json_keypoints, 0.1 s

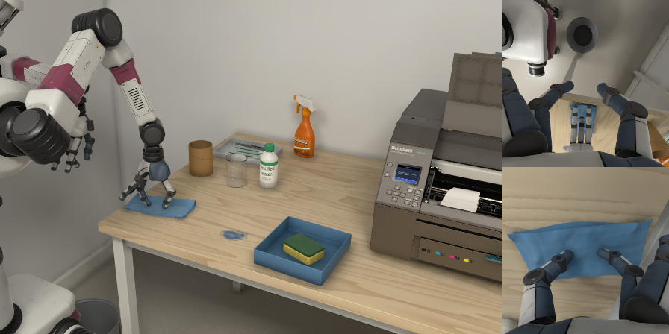R 496 -247 18, 0 0 -100, -17 99 0, 36, tips 0 -28 145, 23 102 129, 0 26 147, -23 102 129. L 455 -3 127, 0 0 -100, 99 15 0, 36, tips 0 28 145, 23 -103 129, 0 -26 147, -23 -102 129. Camera -677 -1152 807, 81 41 -42, 45 -89 2
{"right": {"points": [495.4, -246.6, 138.3, 500.4, -274.4, 18.3, 490.7, -219.0, 18.3], "thumb": [0.0, -27.8, 145.0], "index": [23.0, 102.3, 129.1], "middle": [0.0, 26.1, 146.6], "ring": [-23.0, 102.4, 129.4]}, "left": {"points": [455.2, -2.4, 246.6, 482.7, 1.6, 126.6, 427.6, -6.7, 126.6], "thumb": [0.0, 27.6, 144.6], "index": [23.0, -102.7, 129.0], "middle": [0.0, -25.8, 147.1], "ring": [-23.0, -102.1, 129.4]}}

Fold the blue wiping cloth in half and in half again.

{"right": {"points": [495.6, -246.7, 135.9, 499.9, -271.7, 15.9, 491.3, -221.9, 15.9], "thumb": [0.0, -22.8, 145.0], "index": [23.0, 102.6, 128.8], "middle": [0.0, 21.2, 146.5], "ring": [-23.0, 102.7, 129.2]}, "left": {"points": [455.8, -2.5, 246.2, 483.4, 1.6, 126.1, 427.8, -6.9, 126.2], "index": [23.0, -102.9, 129.4], "middle": [0.0, -26.0, 147.1], "ring": [-23.0, -101.9, 129.4]}}
